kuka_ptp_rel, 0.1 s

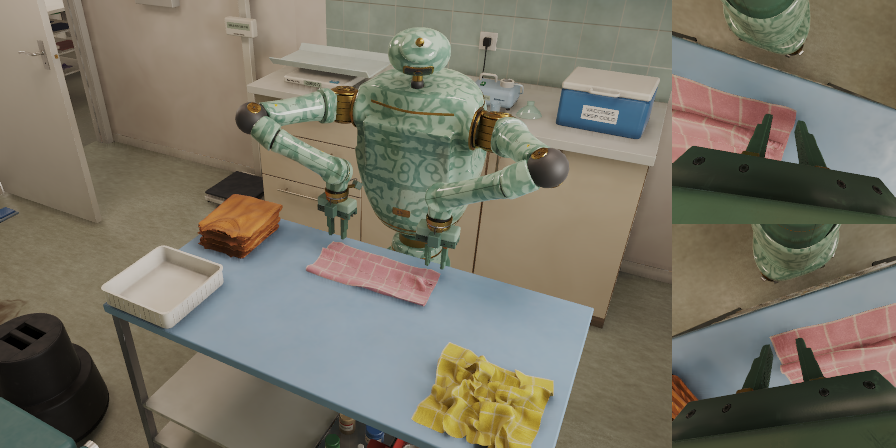R joints 107 34 -123 137 -129 78 -94, 309 -140 44, 0 0 -100, 7 100 0, 33. L joints 113 40 -131 138 -128 72 -97, 314 177 43, 0 0 -100, -8 100 0, 33. Torso joints 298. Base. Camera 1613 611 1001, -74 -43 -52, -49 87 -2

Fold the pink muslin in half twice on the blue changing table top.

R: PTP_REL {A1 0.06, A2 -0.35, A3 -0.35, A4 -0.01, A5 -0.16, A6 -0.31, A7 -1.21}
L: PTP_REL {A1 -0.88, A2 0.31, A3 0.81, A4 0.07, A5 -0.63, A6 1.06, A7 -1.41}
SET_torso({t1 -0.9})
